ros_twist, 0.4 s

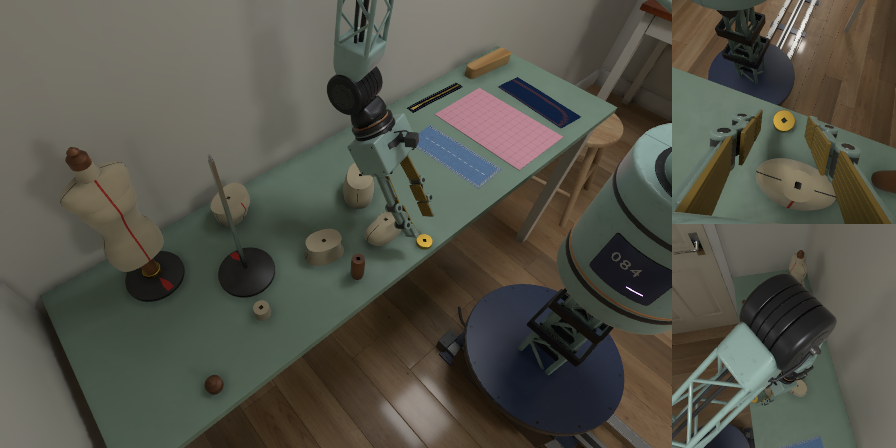R 299 -389 77, -14 54 -83, 97 23 -2, 65. Camera 838 -39 858, -39 -47 -80, -77 64 0

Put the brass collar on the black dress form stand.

twist: {linear: {x: -0.001, y: 0.004, z: -0.005}, angular: {x: 0.00, y: 0.00, z: 0.00}}
gripper: {position: 0.065}
